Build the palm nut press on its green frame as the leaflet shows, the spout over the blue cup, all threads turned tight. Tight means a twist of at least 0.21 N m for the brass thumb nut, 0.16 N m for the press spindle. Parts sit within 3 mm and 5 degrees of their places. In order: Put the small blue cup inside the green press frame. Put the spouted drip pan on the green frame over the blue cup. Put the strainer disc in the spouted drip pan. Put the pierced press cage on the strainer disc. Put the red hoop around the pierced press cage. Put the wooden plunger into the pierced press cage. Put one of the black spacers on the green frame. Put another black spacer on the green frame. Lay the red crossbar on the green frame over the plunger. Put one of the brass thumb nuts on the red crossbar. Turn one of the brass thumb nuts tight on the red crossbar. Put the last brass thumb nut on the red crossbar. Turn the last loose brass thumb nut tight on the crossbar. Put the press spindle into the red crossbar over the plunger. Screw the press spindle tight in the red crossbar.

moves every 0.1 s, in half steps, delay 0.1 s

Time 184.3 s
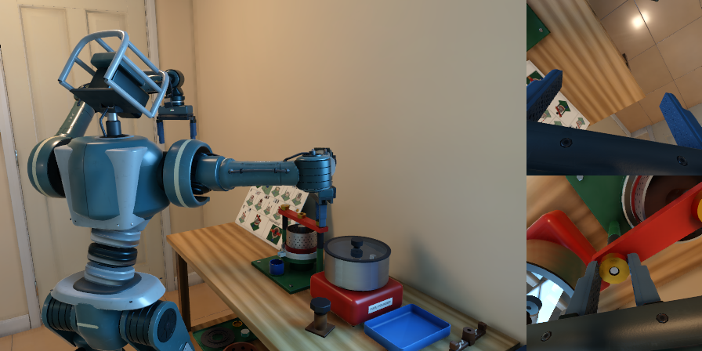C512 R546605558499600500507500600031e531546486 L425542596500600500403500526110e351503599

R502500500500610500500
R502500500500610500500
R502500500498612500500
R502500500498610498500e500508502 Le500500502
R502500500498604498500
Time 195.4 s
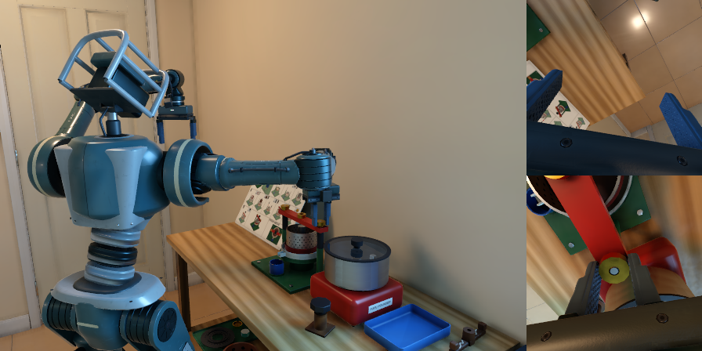C512 R546605558499600499595501531031e531546486 L425542596500600500403500526110e351503600

hold
hold
hold
R500496500
R502480500500498500500
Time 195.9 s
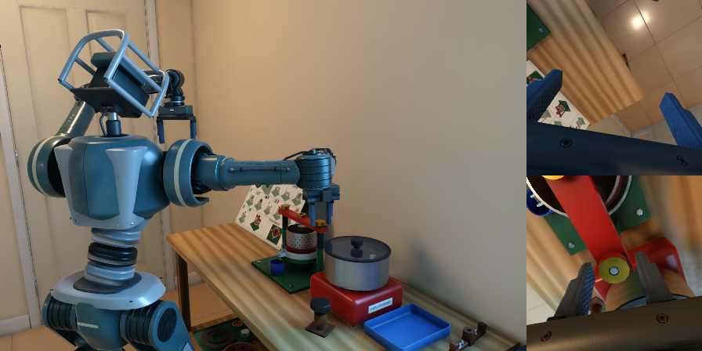C512 R546605558499600499595501530046e531546486 L425542596500600500403500526110e351503600

R502462498502494500500
R495456487500484500500
R491458475500476500500
R488470464500474500500e486486466
R488482462500478500500
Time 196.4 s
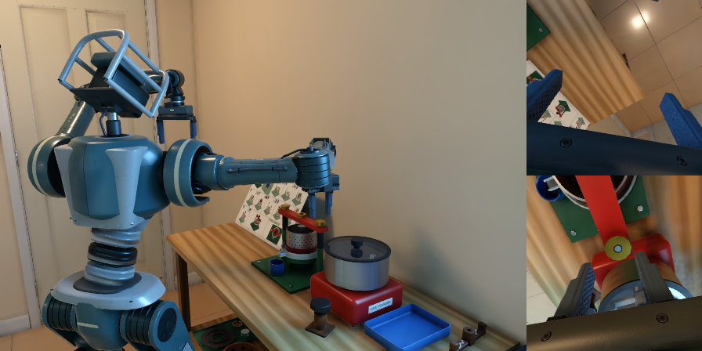C512 R545595553499600500590501544046e529543481 L425542596500600500403500526110e351503600

R491492475500486500500
R496498491
hold
hold
B499500499
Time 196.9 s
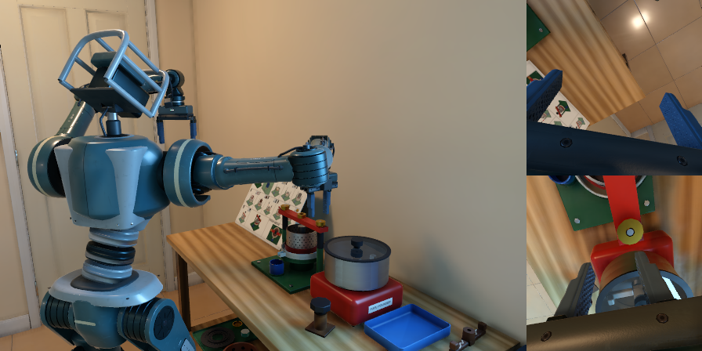C512 R544594550499600500587501549046e528541478 L425542596500600500403500526110e351503600

B494501489
B485503473
B474506455
B466508443
B464508439
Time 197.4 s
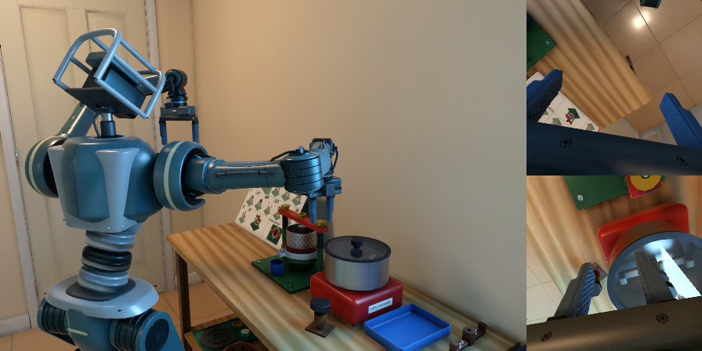C512 R543594524499600500592501539046e518542455 L430542583500600500407500537110e357503596

B469507445
B476505458
B487503476
hold
hold
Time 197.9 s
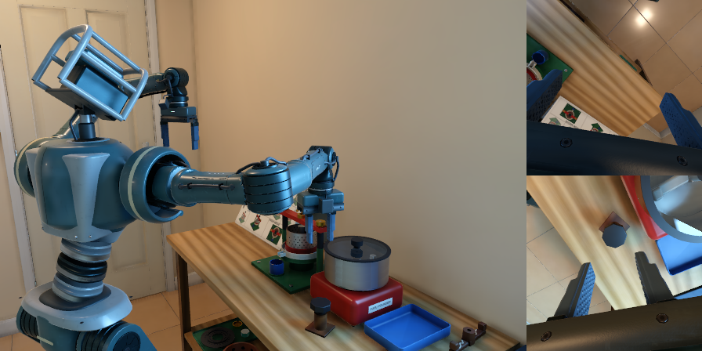C512 R537594495499600500597500526046e504541430 L434542568500600501413500549110e363503591

hold
hold
hold
hold
hold
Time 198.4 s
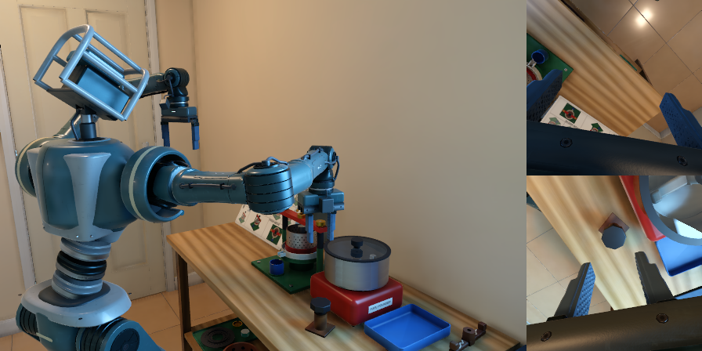C512 R538594497499600500596501527046e505541430 L434542569500600500413500549110e363503591

R495516489500488500500
R491534477500474500500
R488548472500466500500
R488556474500462500532
R491560475500460500500
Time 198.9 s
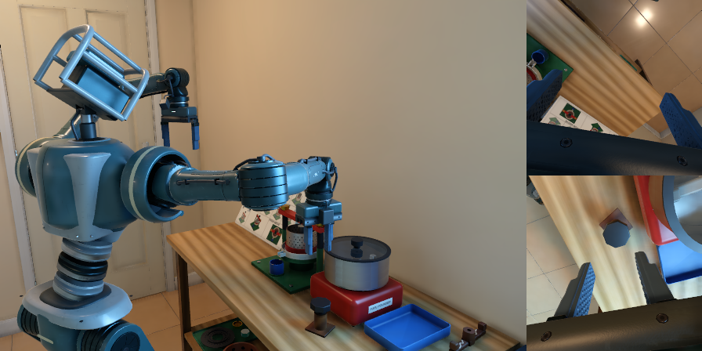C512 R536603491500600500588500547050e501539427 L434542569500600500413500549110e363503591

R493562477500460502500
R494564481500462502500
R497564486500462500500
R501564496502460500500
R507560505502462500500
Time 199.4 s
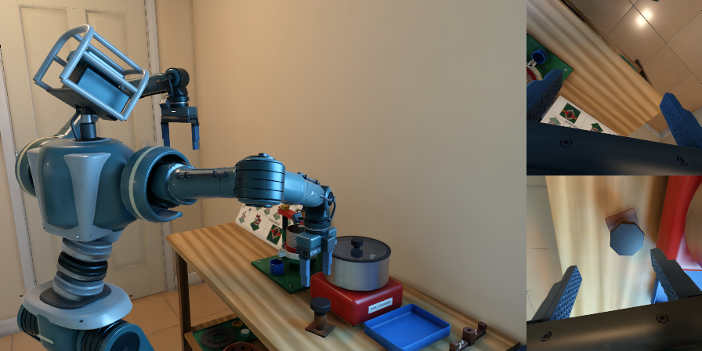C512 R535620487499600500566500575078e501538427 L434542569500600500413500549110e363503591

R514552515500466500500
R515540523500472500500
R510522518500482500500
R503506505
hold
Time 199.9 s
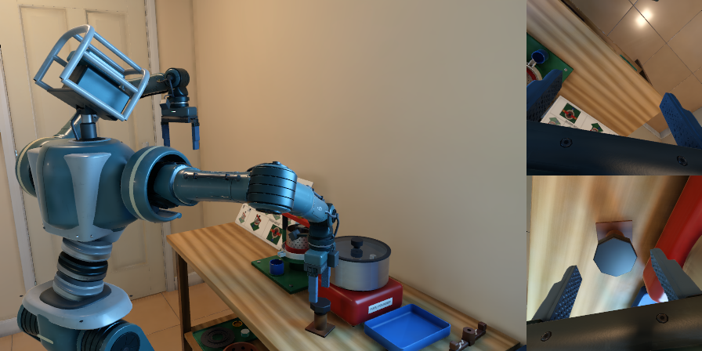C512 R538629491499600500548500588078e506542432 L434542569500600500413500549110e363503591

hold
R504518499
R508536498
R505544497
R502538500
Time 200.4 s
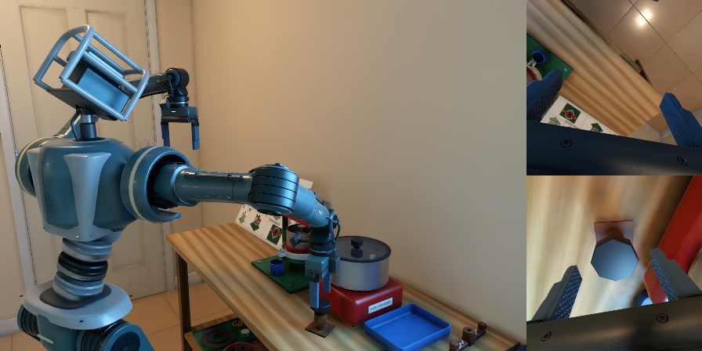C512 R539635490499600500548500587078e507544434 L434542569500600500413500549110e363503591

R498526500
R498514500500500500460
R500506500500500500460
R500504500500500500460
R500502500500500500460
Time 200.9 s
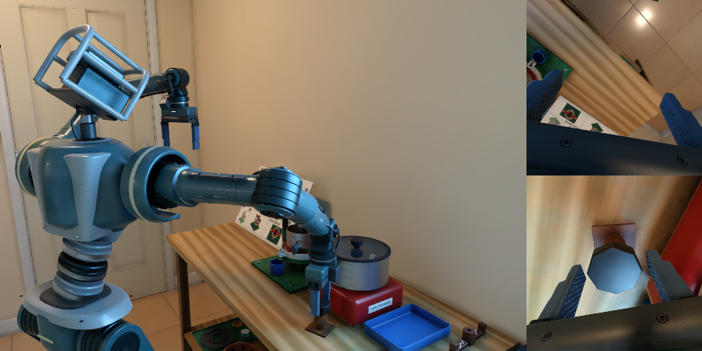C512 R539639490499600500548500587060e508545435 L434542569500600500413500549110e363503591

R500500500500500500460
R500500500500500500490
R500500500500500500490
R500500500500500500490
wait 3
R500472500
R502444500
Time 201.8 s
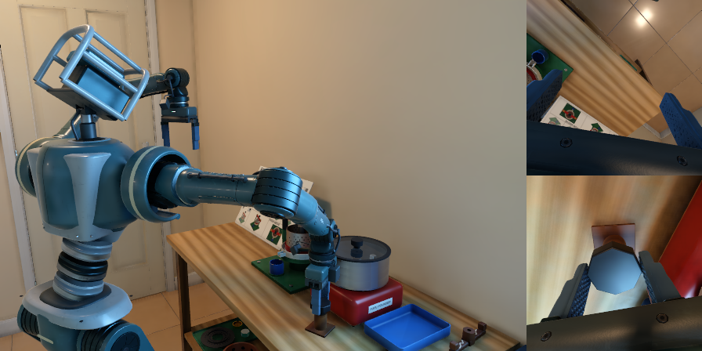C512 R538637490499600500548501588054e508545434 L434542569500600500413500549110e363503591

R502428500500500498500e483486477
R497432505500498498500
R489446525500490500500
R477462546500480500500
R466468571500470500500
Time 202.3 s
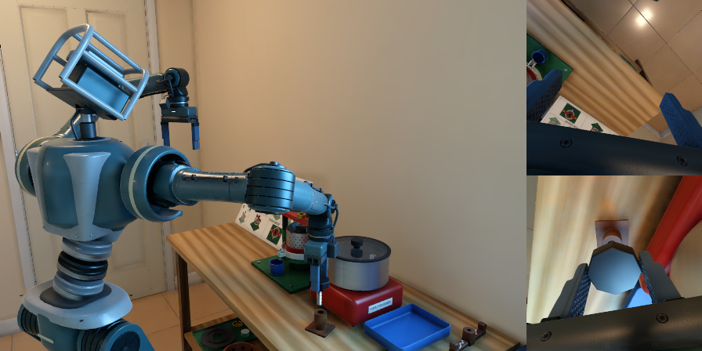C512 R536622495500600500542500591054e506543432 L434542569500600500413500549110e363503591

R459470585500464500500
R457472591502462500500
R457474593502462500500
R459474595500462500500
R462472596500462500500
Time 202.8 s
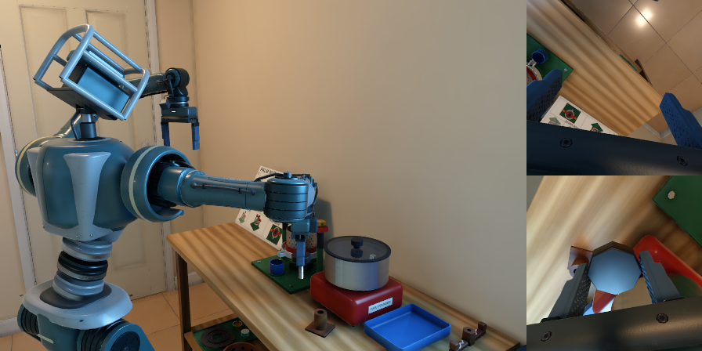C512 R525615519500600500508500600054e515553446 L434542569500600500413500549110e363503591

R464472596500462500500
R466472598502462500500
R468472597502462500500
R468470597500462500500
R472468598500462500500
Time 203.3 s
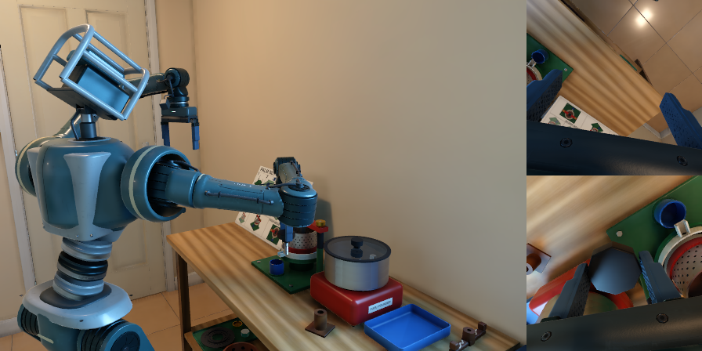C512 R516607545499600500473500596054e520562471 L434542569500600500413500549110e363503591

R477466599500462500500
R483464598500464500500
R489460599502462500500e486486603
R501456596502462500500e482474594
R512450592500462500500
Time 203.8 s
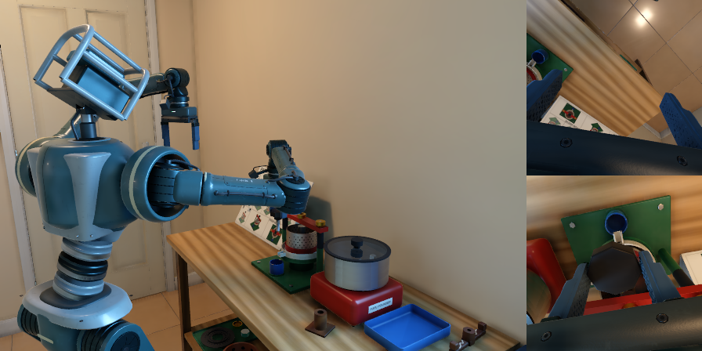C512 R513597572499600500441499581054e517560500 L434542569500600500413500549110e363503591

R532446579500462500500
R551444565500462498500
R574448537500462498500
R585460512500466500500
R576478493500474500500
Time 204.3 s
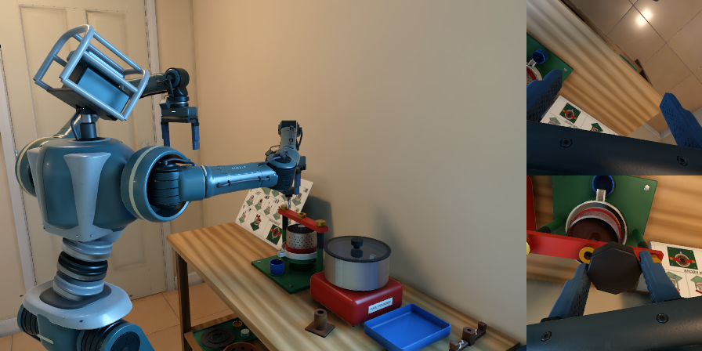C512 R527584585498600499417498556054e510550517 L434542569500600500413500549110e363503591

R556496486502482498500
R530502489502490498500
hold
hold
hold
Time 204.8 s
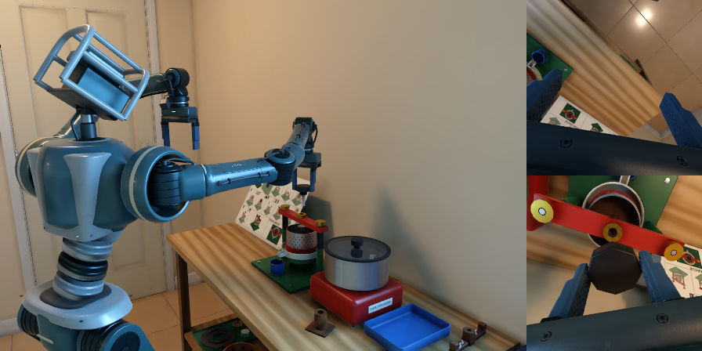C512 R535583583498600500413499548054e511549516 L434542569500600500413500549110e363503591

hold
R494516489
R489528480
R492526481
R496516493
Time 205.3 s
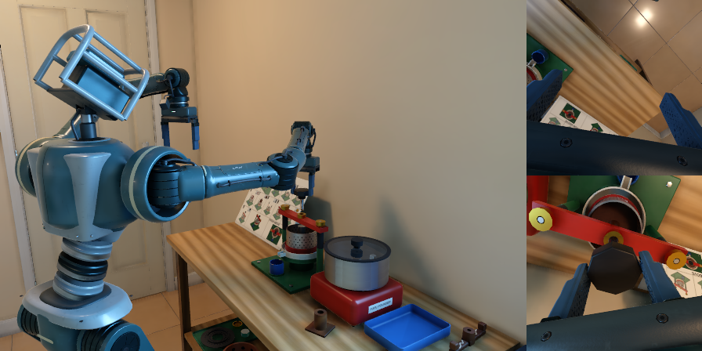C512 R533587580499600500413499549054e513552512 L434542569500600500413500549110e363503591

R500514500
R500514502
R500512500
R500508500
hold
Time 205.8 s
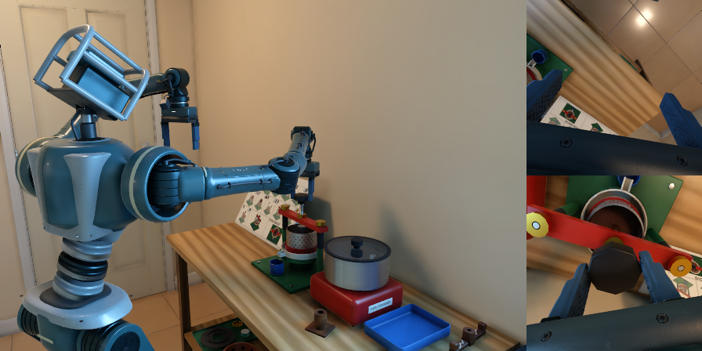C512 R533591581498600500413499549054e513554511 L434542569500600500413500549110e363503591

hold
hold
R500512500
R500524500
R500530500
R500528500500508500500
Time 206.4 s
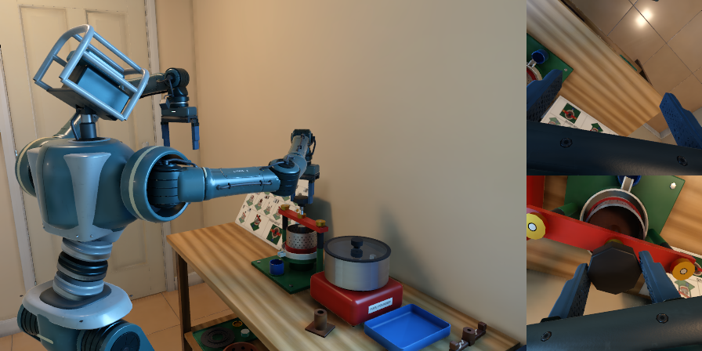C512 R533594581499600500413499549054e513556511 L434542569500600500413500549110e363503591

R500518500500542500500e501504496
R500506500500578500500e501498496
R500504500500598500500
R500504500500600500500
R500502500500602500500
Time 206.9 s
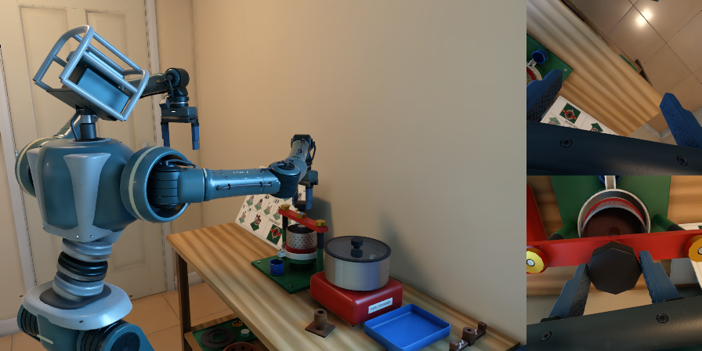C512 R533597581499600500453500588054e513557511 L434542569500600500413500549110e363503591

R500502500500602500500
R500502500500602500500
R500502500500602500500e499504496
R500502500500602498500
R500502500500602498500
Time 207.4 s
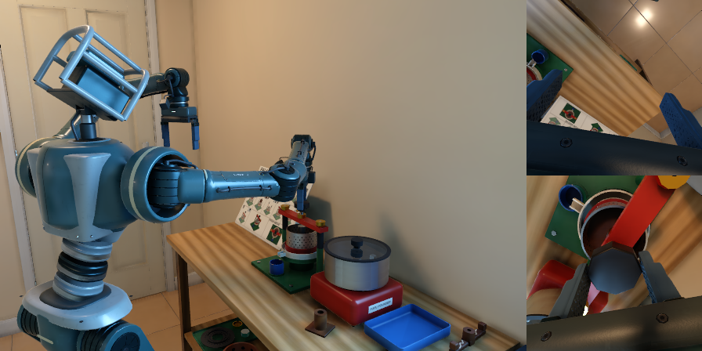C512 R533597580499600500543501591054e513559511 L434542569500600500413500549110e363503591

R500502500500602500500
R500502500502602500500e501504496
R500502500502602500500
R500502500500594500500
R500502500500560500500
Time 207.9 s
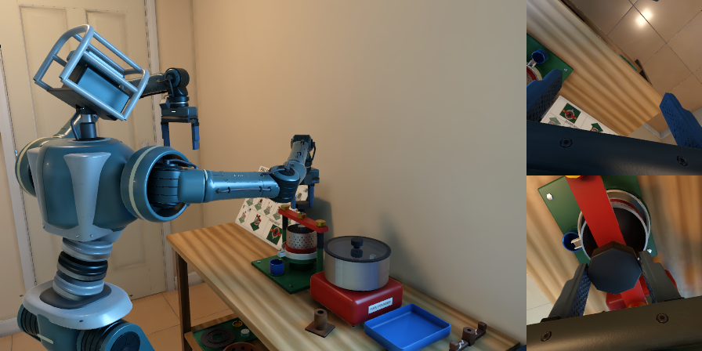C512 R533597580499600500598501520054e513560511 L434542569500600500413500549110e363503591

hold
hold
hold
R500502500500488500510
R500502500500468500509
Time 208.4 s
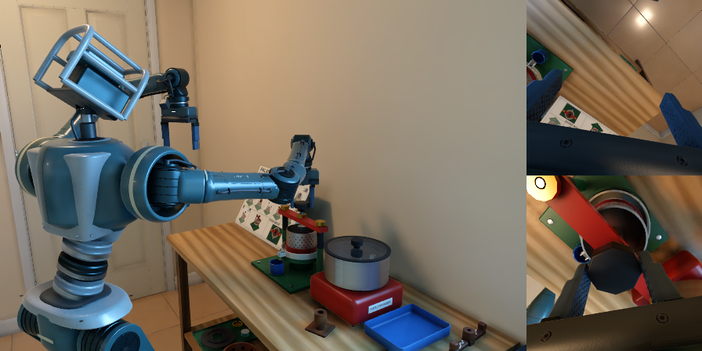C512 R533597580499600500600501503054e513560511 L434542569500600500413500549110e363503591

R500502500500436500500
R500500500500406500500
R500498500500392500500e503488495
R500500500500390500500
R500500500500390500500
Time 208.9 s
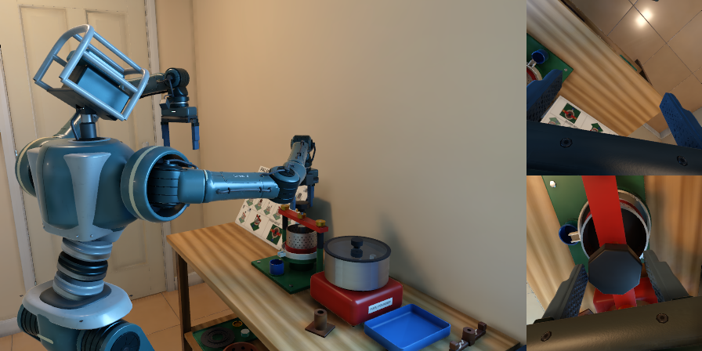C512 R533598580499600500572501569063e513559511 L434542569500600500413500549110e363503591

R500500500500390500500
R500498500500388500500
R500498500500388500500
R500500500500388500500
R500500500500390500500e502492500
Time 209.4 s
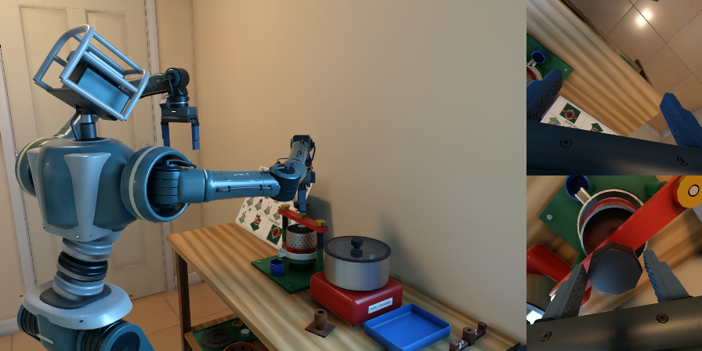C512 R533597580499600500480500598063e513558511 L434542569500600500413500549110e363503591

R500500500500390500500
R500500500500390500500
R500500500498388500500
R500498500498388500500e500490500
R500500500500390500500
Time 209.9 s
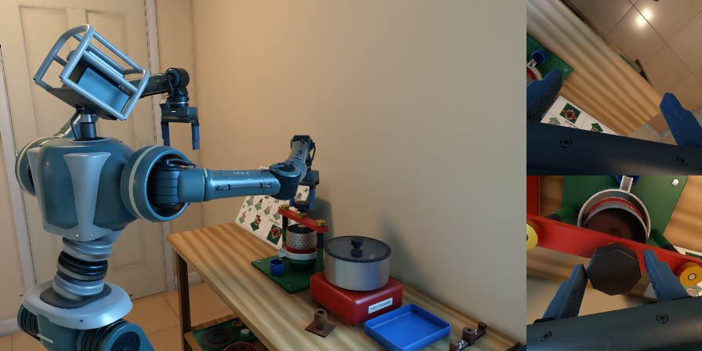C512 R533597580499600499406499534063e513556511 L434542569500600500413500549110e363503591

R502500500500390500500
R500500500500390500500
R498500500500388500500
R500500500500390500500
R500500500500390500500e502490500
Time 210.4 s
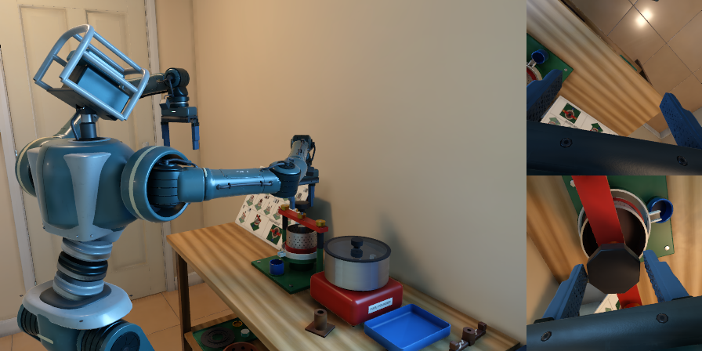C512 R533597580499600500421499439063e514556510 L434542569500600500413500549110e363503591

R500500500500388500500
R500498500500390500500
R500500500500390500500
R500500500500388500500
R500500500500390500500
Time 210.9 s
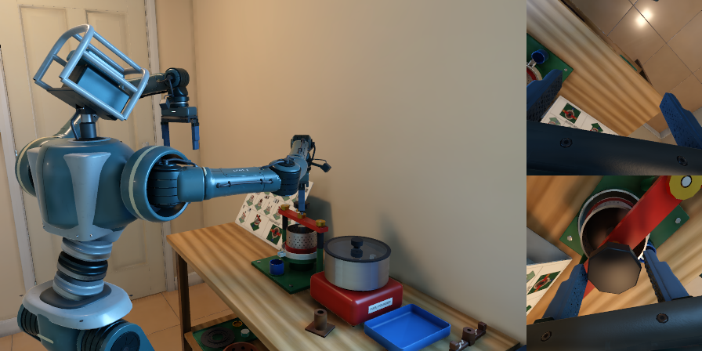C512 R533597580499600500510500401063e514555510 L434542569500600500413500549110e363503591

R500500500500390500500
R500500500500388500500e502490500
R500500500500398500492
R502498500500448500500
R500500500500506500492
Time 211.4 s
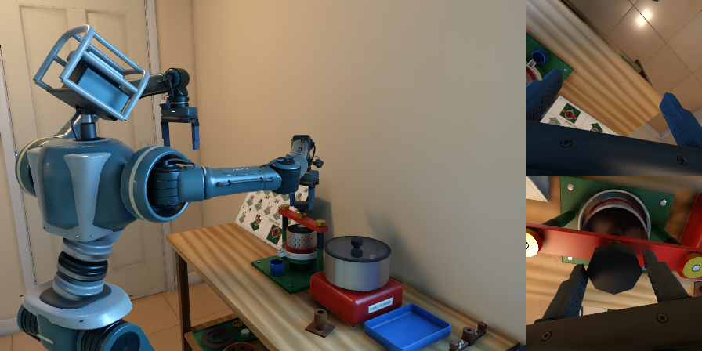C512 R533597580499600500586501450056e514553510 L434542569500600500413500549110e363503591

R500500500500560500500
R500500500500594500492
R500500500500608500500
R500500500500612500492e500500500
R500500500500610500500
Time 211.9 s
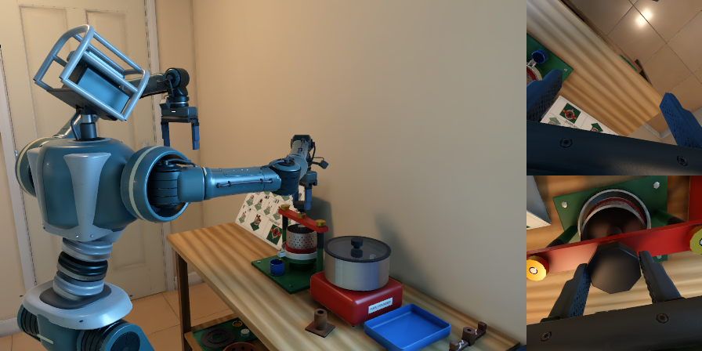C512 R533597580499600500536500407055e514554510 L434542569500600500413500549110e363503591

R500500500500610498500
R500500500500612498500
R500500500500610500500e500498498
R500500500500612500500
R500500500500612500500
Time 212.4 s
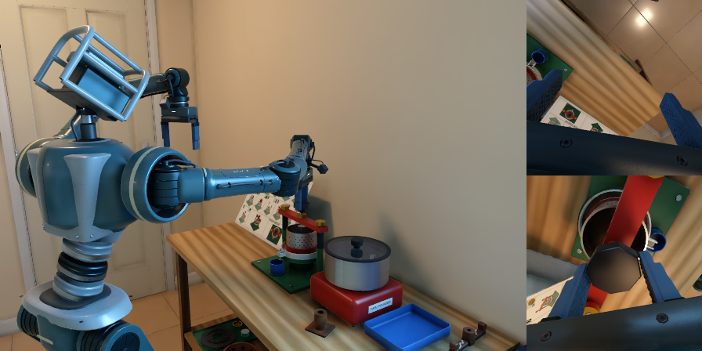C512 R533597581499600500440499420055e514555510 L434542569500600500413500549110e363503591

R500500500502610500500
R500500500502610500500
R500500498502612500500
R500500498500612500500e500502500
R500500498500610500500
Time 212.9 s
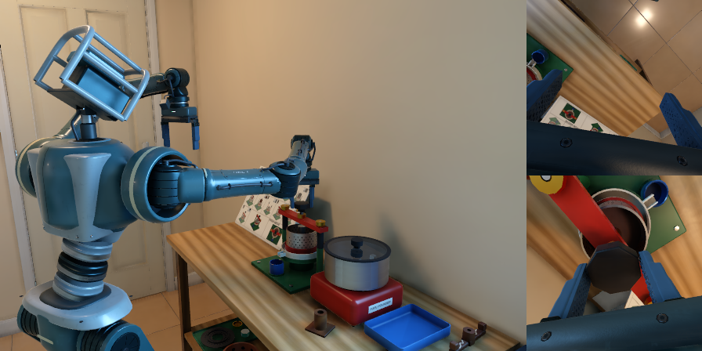C512 R533598581499600500400499509055e514557510 L434542569500600500413500549110e363503591

R500500500500610500500
R500500500500612500500
R500500500500612500500e500500500
R500500498500612500500
R500500500500610500500
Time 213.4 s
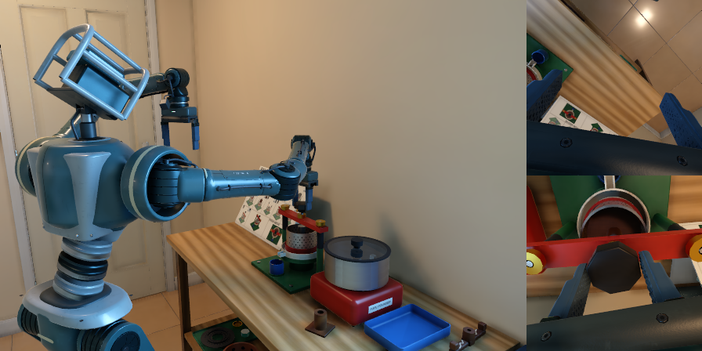C512 R533598581499600500455499589055e513557510 L434542569500600500413500549110e363503591

R498500500500612500500
R498500500500612500500
R498500500500612500500e500500500
R500500500500612500500
R500500500500610500500
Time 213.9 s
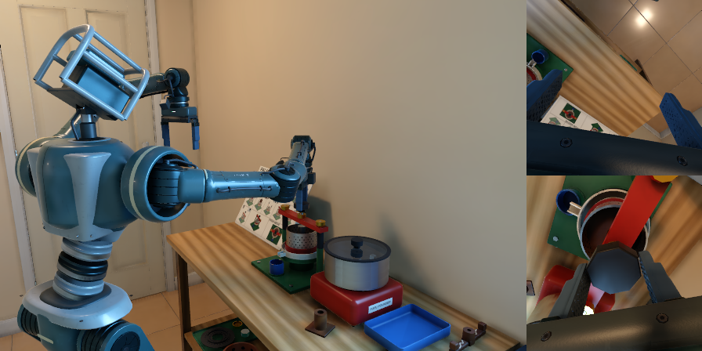C512 R533598580499600500552501585055e513559511 L434542569500600500413500549110e363503591

R500500500500610500500
R500500500502612500500
R500500500502604500500e502500500
R500500500500566500500
hold
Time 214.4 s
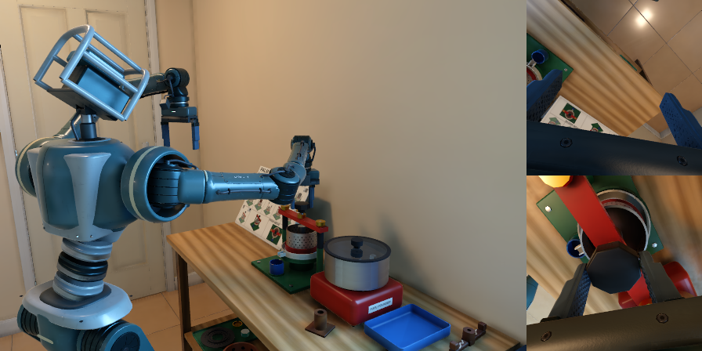C512 R533598580499600500600501506055e513560511 L434542569500600500413500549110e363503591

hold
hold
R500500502500486500510
R500500502500468500508
R500500500500436500500
